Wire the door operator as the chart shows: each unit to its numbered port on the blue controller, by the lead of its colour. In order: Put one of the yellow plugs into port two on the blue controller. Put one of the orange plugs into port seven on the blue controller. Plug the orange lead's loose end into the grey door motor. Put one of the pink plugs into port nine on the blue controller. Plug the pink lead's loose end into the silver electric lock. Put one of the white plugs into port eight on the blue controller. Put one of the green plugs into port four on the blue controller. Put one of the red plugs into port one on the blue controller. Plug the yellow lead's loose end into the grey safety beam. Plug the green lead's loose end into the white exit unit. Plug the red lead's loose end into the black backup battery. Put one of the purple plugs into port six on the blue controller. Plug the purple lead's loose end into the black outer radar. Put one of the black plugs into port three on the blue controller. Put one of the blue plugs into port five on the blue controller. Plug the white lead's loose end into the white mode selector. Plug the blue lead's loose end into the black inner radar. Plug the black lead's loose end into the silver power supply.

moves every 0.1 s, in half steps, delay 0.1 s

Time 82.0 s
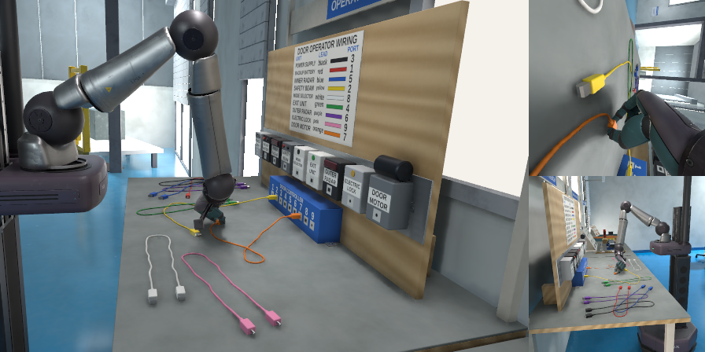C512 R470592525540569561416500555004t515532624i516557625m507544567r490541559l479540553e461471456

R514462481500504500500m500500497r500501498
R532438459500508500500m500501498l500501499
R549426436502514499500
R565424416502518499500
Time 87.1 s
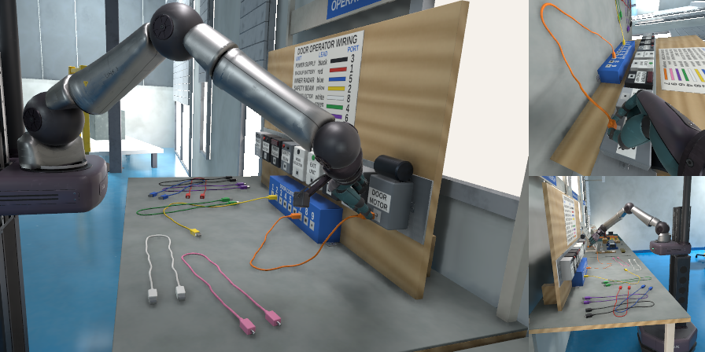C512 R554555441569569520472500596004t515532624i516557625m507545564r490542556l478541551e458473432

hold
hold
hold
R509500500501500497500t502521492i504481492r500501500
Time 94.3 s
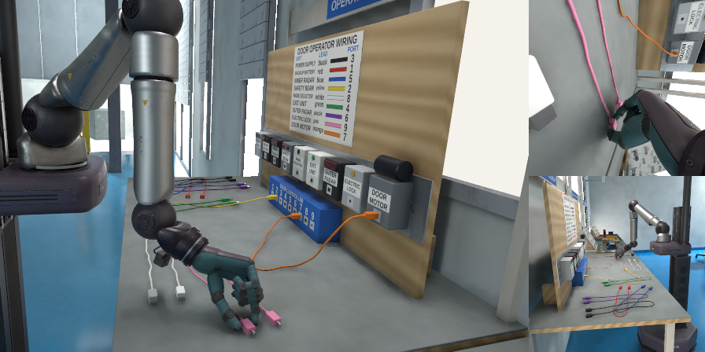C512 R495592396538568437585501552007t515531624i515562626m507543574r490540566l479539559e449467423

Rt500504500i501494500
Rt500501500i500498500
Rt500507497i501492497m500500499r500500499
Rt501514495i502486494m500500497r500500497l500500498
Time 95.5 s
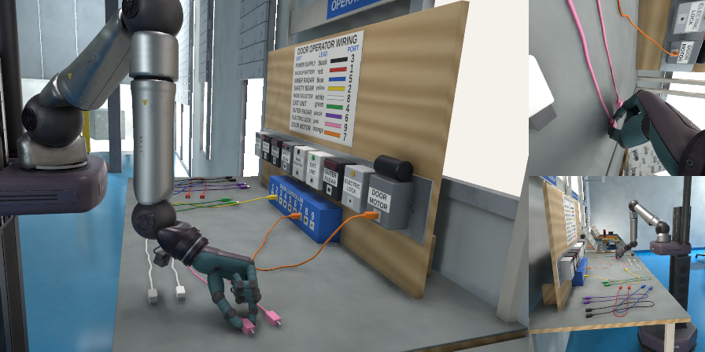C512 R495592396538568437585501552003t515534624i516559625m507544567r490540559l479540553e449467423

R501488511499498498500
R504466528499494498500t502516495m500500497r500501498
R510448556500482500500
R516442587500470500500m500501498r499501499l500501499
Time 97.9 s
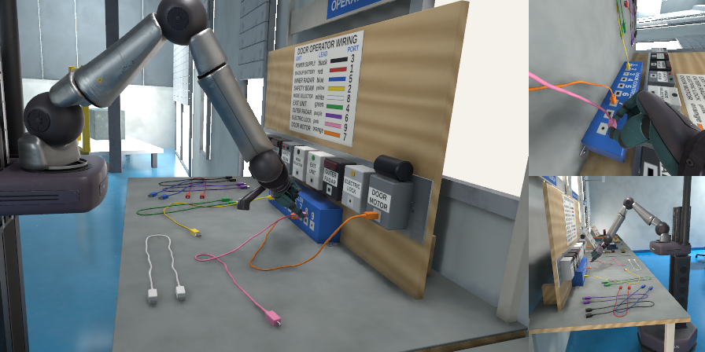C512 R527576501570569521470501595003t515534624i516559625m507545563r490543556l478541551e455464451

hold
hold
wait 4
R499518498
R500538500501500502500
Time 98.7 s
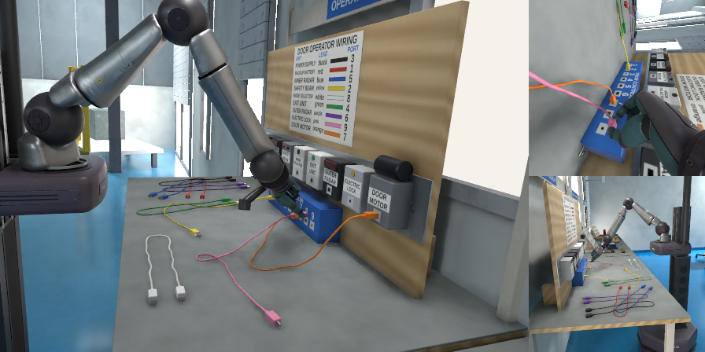C512 R527576501570568522470501595003t515534624i516559625m507545563r490543556l478541551e456464451

R505548502
R509540504
R508524502
hold
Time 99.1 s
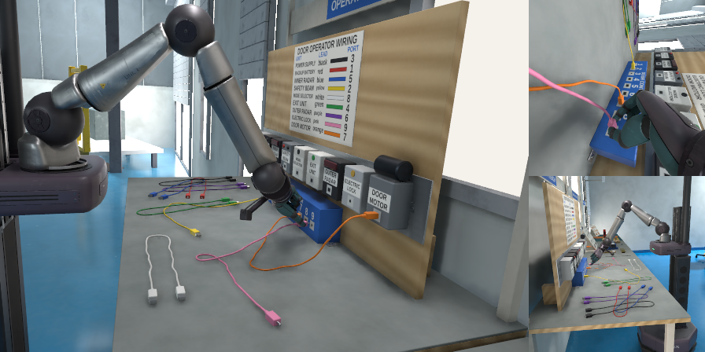C512 R529583501569569522470500595003t515534624i516559625m507545563r490543556l478541551e460470451

hold
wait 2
R501498502
R504498503
R509500504
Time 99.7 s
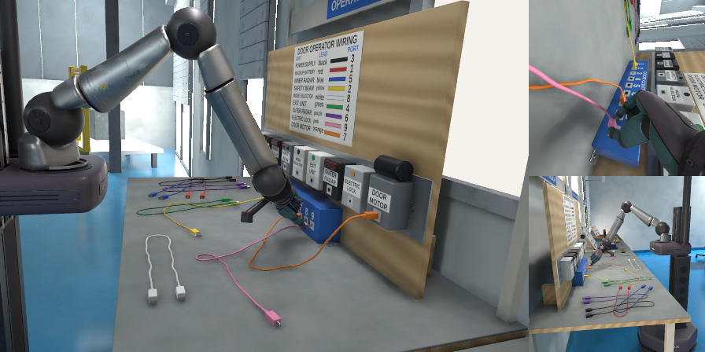C512 R529583502569569522470500595003t515534624i516559625m507545563r490543556l478541551e460470452

R511500503
R511500503
R511498503
hold
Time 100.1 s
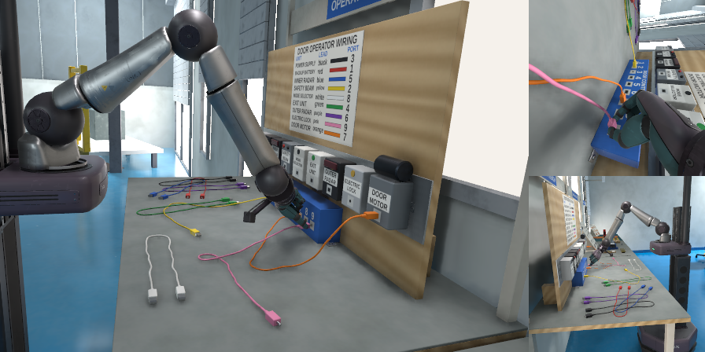C512 R531584502569569522470500595003t516534624i516559625m507545563r490543556l478541551e461471452

R508498502
hold
hold
hold
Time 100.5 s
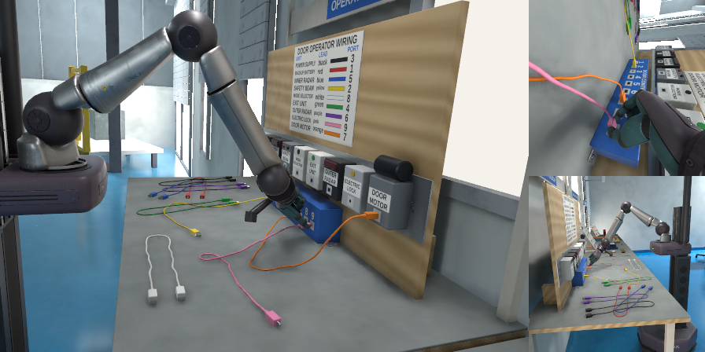C512 R531583502569569522470500595003t517534624i516559625m507545563r490543556l478541551e461471453

R508500498501500497500t501520493i504481492
R512500498500498496500t502531486i506470485m500500501r500500501
R517500498t503534483i506466482
R520498498501498497500t503534483
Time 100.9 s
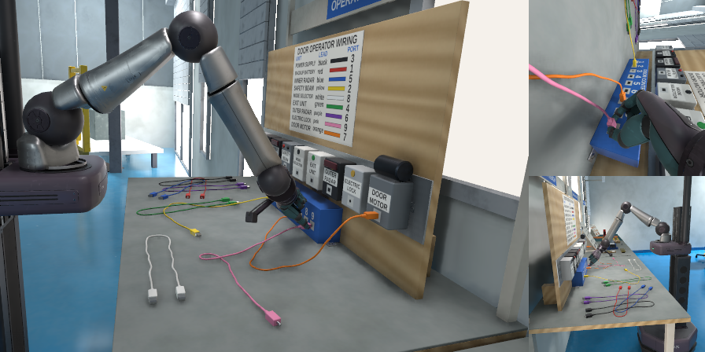C512 R532584502569568522469500595002t517534624i517559625m507545563r490543556l478541551e461472452

R524498498i506466481m500500499r500500499
R526498497
hold
R517498498
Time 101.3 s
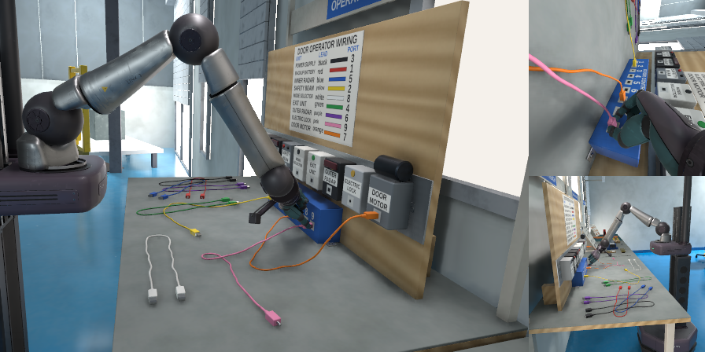C512 R533584503569568524468500595002t518536623i516560625m507545563r490543556l478541551e462473453

hold
hold
R504498498
R494498497
R492498498
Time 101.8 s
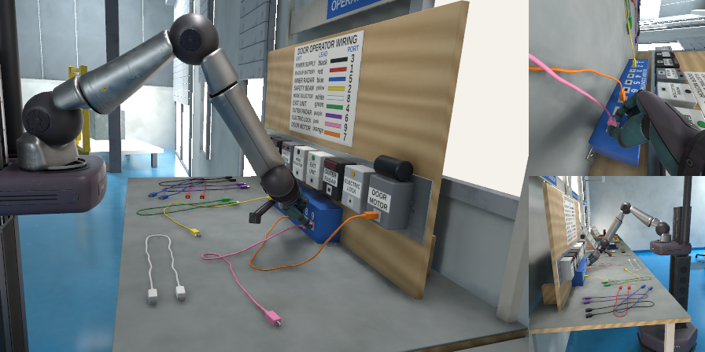C512 R533584503569568524468500595002t517535623i516559625m507545562r490543556l478541551e462473453

hold
hold
hold
Rt503526489i505473487
Rt501509497i502490497
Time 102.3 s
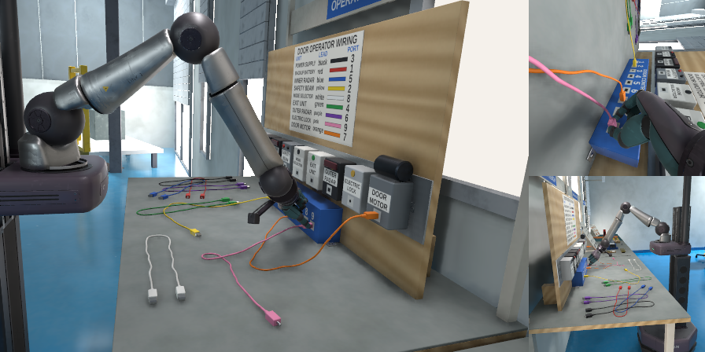C512 R533584502570568523468500595002t516535624i516560625m507545562r490543556l478541551e461472452

Rt500499500i500501500
Rt500497500i500503500
Rt500495500i499504500
Rt499491500i499507499m500499505r500498504l500500503
Rt499493501i499507500m500499504r500499504l500499503
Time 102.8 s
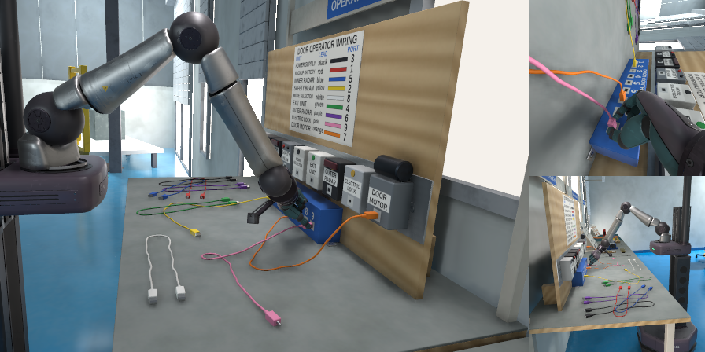C512 R532583502570568523469500595009t516531624i516564626m507545563r490543556l478541551e461472452

Ri500503500m499499509r500498507l501498506
R496496497l500499504
R485480481500504500500i500499500m500500503r500500503l500500503e488480482
R471462456500512500500m500500502r500500502l500500502e470458471
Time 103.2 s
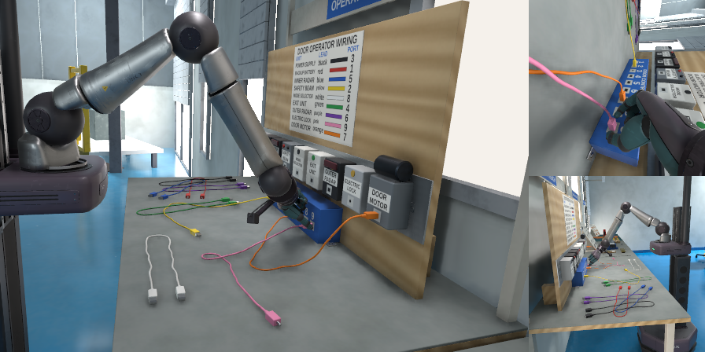C512 R532583502570568523469500595016t515525625i515569625m506543572r490540563l478540557e461471452

R461448426500528500500m500500502r500500502
R455444402500542500500
R453448382500552500500m500501502r500500501l500500501
R452454371500558500500r500500501
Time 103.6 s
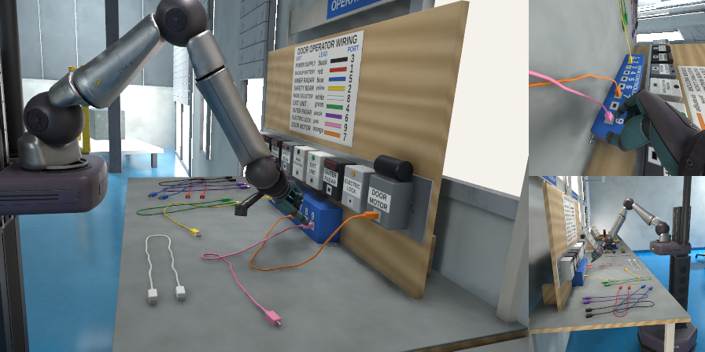C512 R526575489573568511485500599016t515525625i515569625m506543573r490540565l478540558e451460445

R454462363500560500500
R455468360500560500500
R456476358498560501500
R457482357498560501500
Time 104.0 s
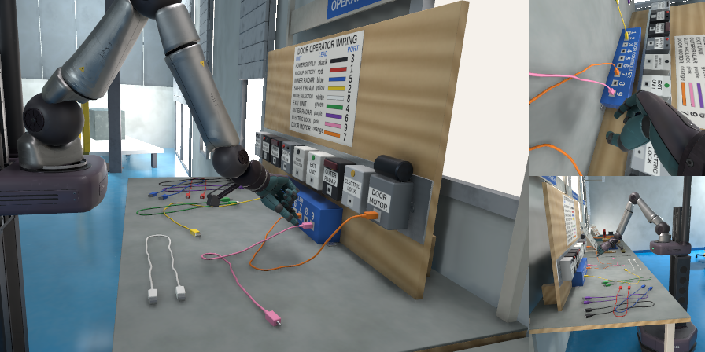C512 R519569466572568487519500598017t515525625i515569625m506544574r490540566l478540559e441451442

R459492356498562501500
R459500356500562500500
R461510355500562500500
R462516357500560500500
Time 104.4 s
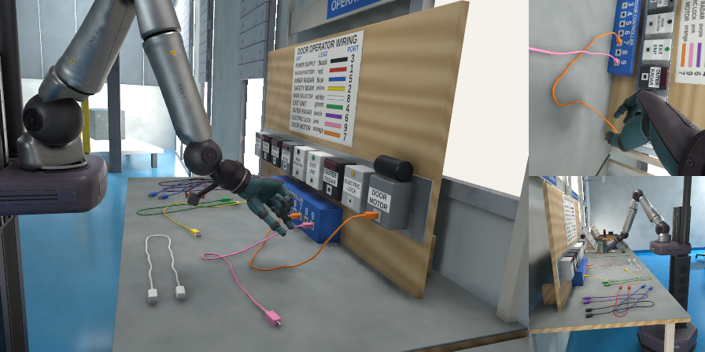C512 R512568441563568463551500586017t515525625i515569625m506544574r490540566l478540559e437448441

R464524360498558501500
R466532368498556501500
R472540387498548501500
R478542411499538498500
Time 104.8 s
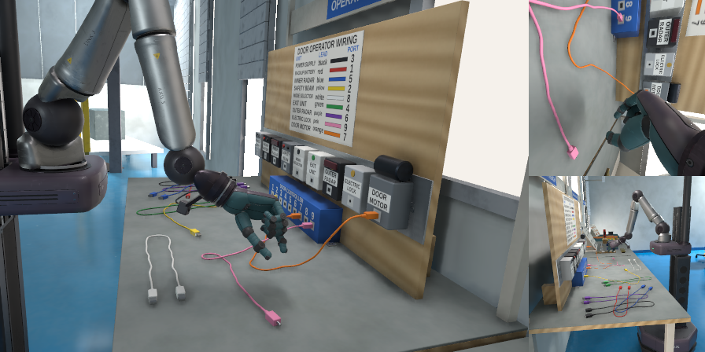C512 R506572417547569444577500564017t515525625i515569625m506544574r490540566l478540559e440451439

R485532444
hold
hold
R497500499498502501500
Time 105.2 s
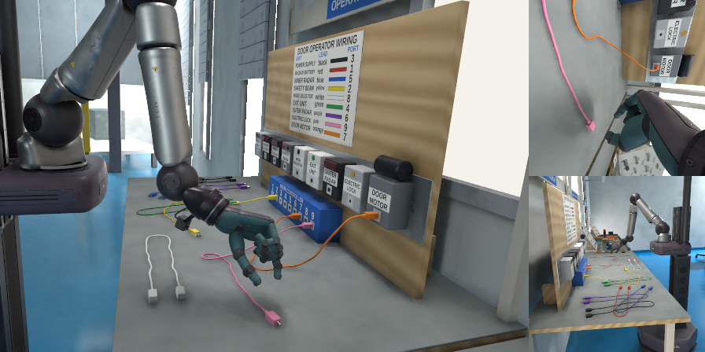C512 R503577408540568439584500554017t515525625i515569625m506544574r490540566l478540559e444455437

hold
hold
hold
R507526487
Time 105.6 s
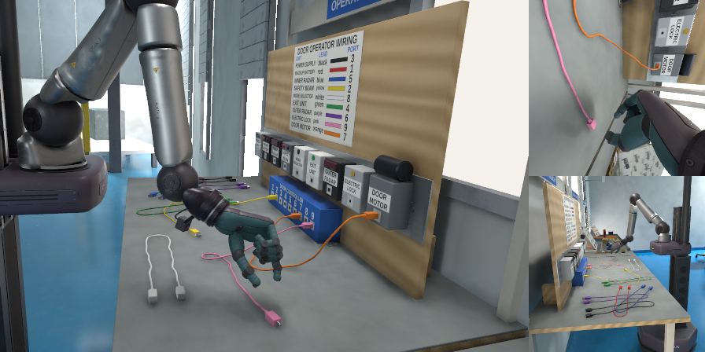C512 R503577408539568438585501553017t515525625i515569625m506544574r490540566l478540559e444455438

R512552477502502499500
R514570472e547564465
R512566477500502500500e542562468
R507552484
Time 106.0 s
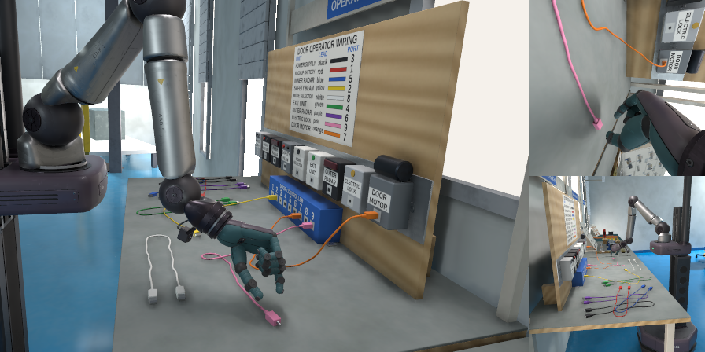C512 R505586405538568438585500553017t515525625i515569625m506544574r490540566l478540559e451463433

R502536492
R500520496
hold
hold
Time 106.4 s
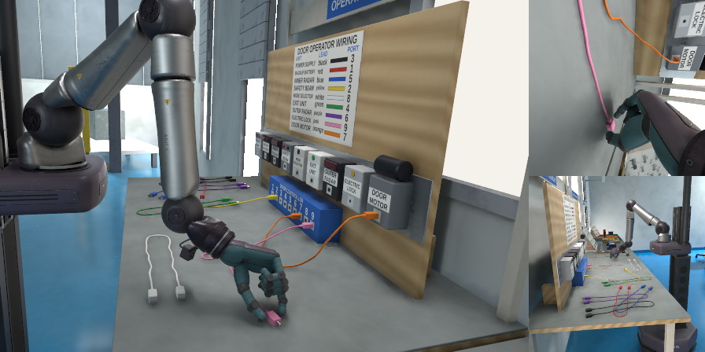C512 R506592403538568438585501552017t515525625i515569625m506544574r490540566l478540559e453468431

hold
Rt500506500i500495500
hold
Rt500506500i500495500
Rt499505500i500495500
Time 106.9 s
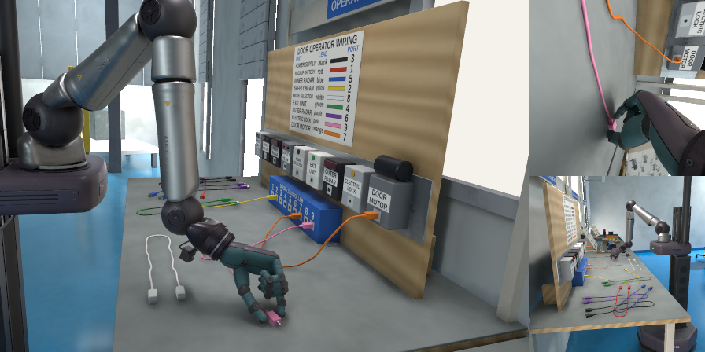C512 R506592403538568437585501552010t515530625i515565626m506544574r490540566l478540559e453468431

Rt499505500i500495500
Rt500505500i501494500
Rt501504499i501496499
Rt501510496i501490496m500500498r500500498l501500499
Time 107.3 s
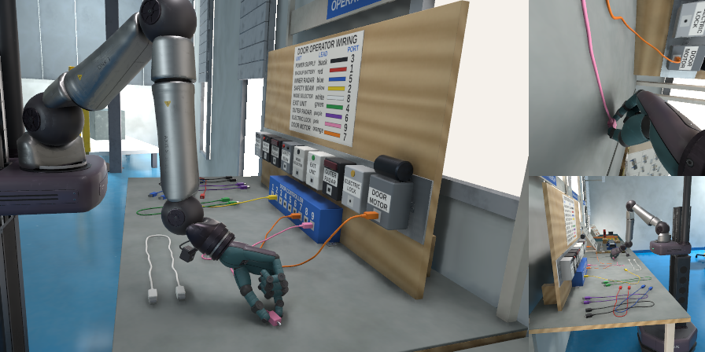C512 R506592403538568437585501552004t515533625i516561626m506544574r490540566l478540559e453468431

R498500501t502516494i503485494m500500497r500500497l501500497
Rt502518494i503484494m500500497
Ri503484494m500500497r500500497l501500498
Rm500500497r500500497l500500498
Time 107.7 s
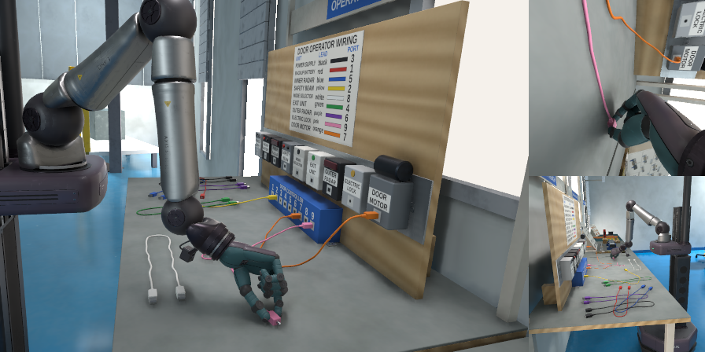C512 R506592403538568437585501552003t515534624i517560625m506544571r490540563l479540557e453468431

Rm500500497l500500498
Rm500500497r500500497l500500498
hold
Rm500500497r500501497l500501498
hold
R501484506500498500500m500500497l500501498
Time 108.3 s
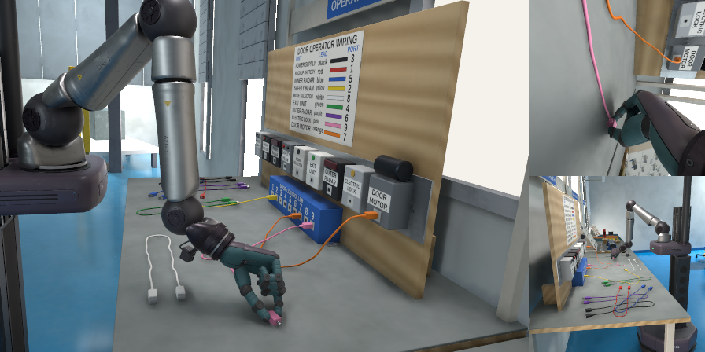C512 R506592403538568437585501552003t515534624i517560625m507544566r490541558l479541553e454468431

R504458516500492500500m500500497r499501498
R512430534500478500500
R521410555502460499500
R532404574502446499500
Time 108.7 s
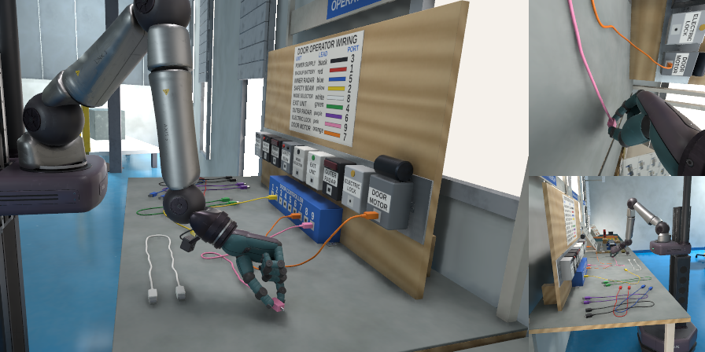C512 R508583408544568442579500561003t515535624i517560625m507544563r490542556l478541551e448460433

R540404590500436500500
R545408598500432500500
R550410603500430500500t503517494m500501500r500502499l500501499
R553414603500428500500
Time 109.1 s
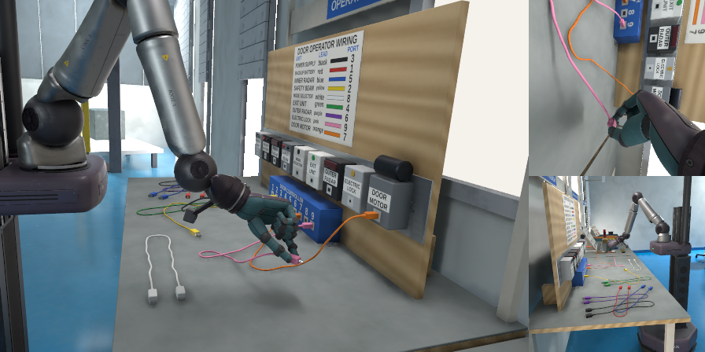C512 R517568424563568462552500586003t515535624i517560625m507544563r490542556l478541551e437450433

R556420606500428500500
R559424607500428500500
R563430609501430502500
R566436607501430502500
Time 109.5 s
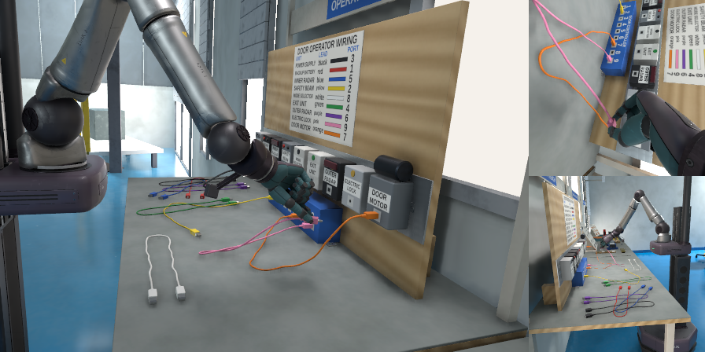C512 R527555443573568490513501599003t516535624i517560625m507545563r490543555l478542550e436448435

R568444606501432502500
R568458595500440500500
R567474580500452500500
R553486555500466500500
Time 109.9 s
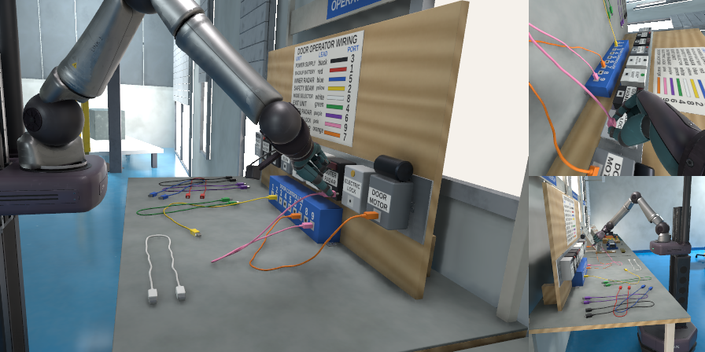C512 R539547460571568516478501598003t516535624i517560625m507545563r490543555l478542550e444454440

R532494533
hold
hold
hold
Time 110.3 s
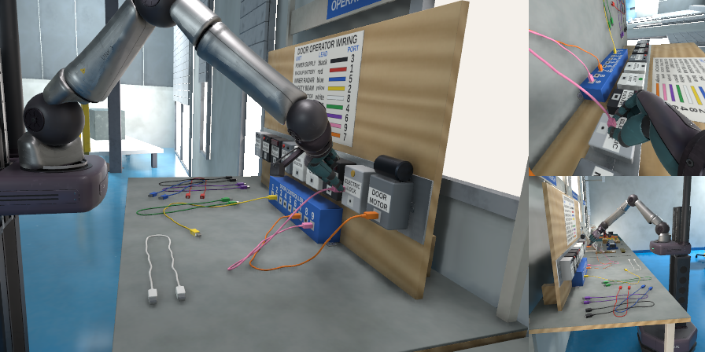C512 R543547465569569521470500595003t516535624i517560625m507545563r490543555l478542550e448457441

hold
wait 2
R500518500
R501536502501498502500
R506546503
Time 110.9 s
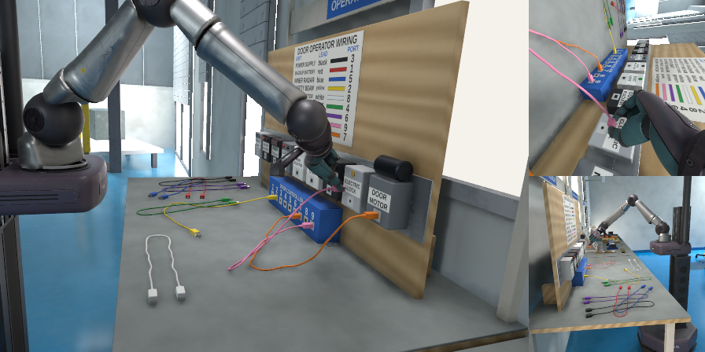C512 R543548465570569521470500595003t516535624i517560625m507545563r490543555l478542550e449459440

R509540504
R506524503
hold
hold
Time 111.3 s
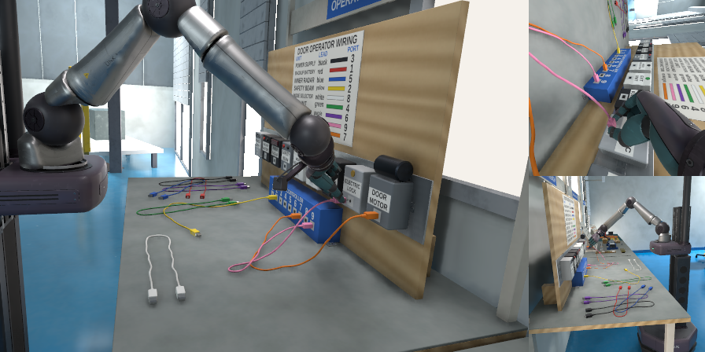C512 R545554465569569522469500595003t516535624i517560625m507545563r490543555l478542550e452462440

hold
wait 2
R500500500t504517494
R503500501
R506500503
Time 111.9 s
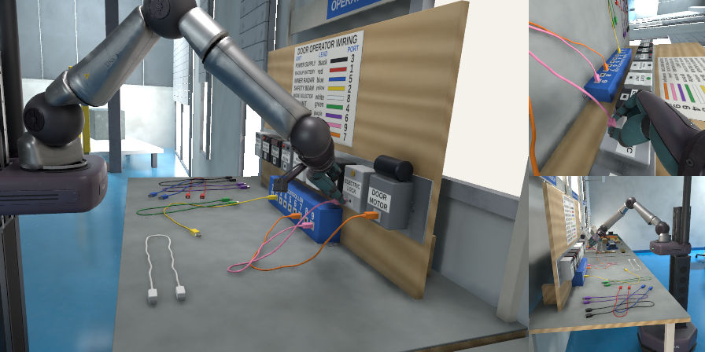C512 R545554465569569522469500595003t517535624i517560625m507545563r490543555l478542550e452462440

R507498505
R510498506
R510498506
R509498504
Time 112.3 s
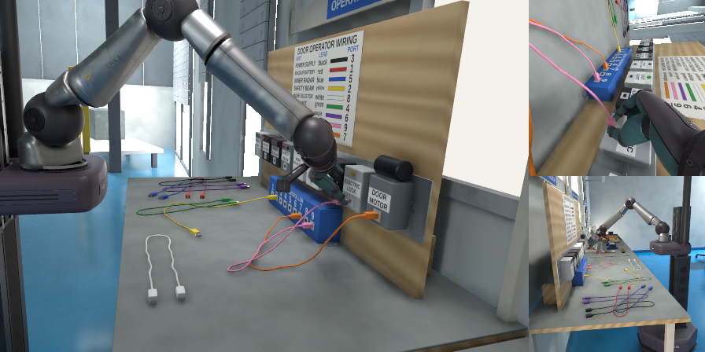C512 R547555466569569523469500595003t518535624i517560625m507545563r490543555l478542550e453463441

Rt500516494
hold
hold
hold
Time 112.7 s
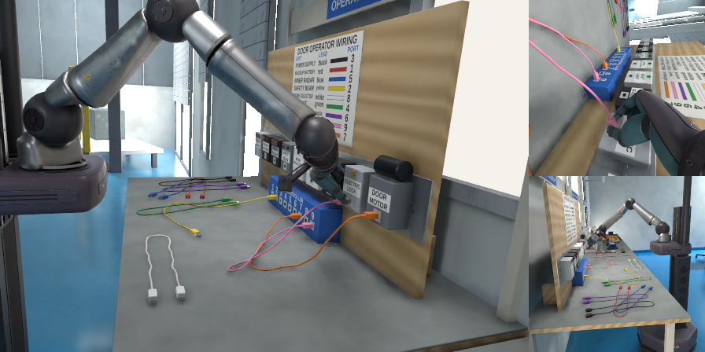C512 R547554466568569523469499595003t518535624i517560625m507545563r490543555l478542550e454464441

hold
hold
R508498498498496501500t500520493i503480492r500500501l501500501
R513498495498490501500t501531486i505469485m500500501
